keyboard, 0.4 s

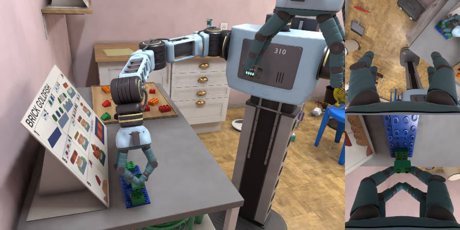R -67 426 489, 15 90 -40, 95 -1 32, 25, tips 19 -20 130, 19 21 131, -19 5 126, -19 -6 126. L 198 105 398, 0 100 0, -80 0 60, 112, tips 19 66 131, 19 -66 131, -19 -66 131, -19 66 131. Base. Camera 511, 2 45 89, 100 -4 0

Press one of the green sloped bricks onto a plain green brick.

R> f1 x15
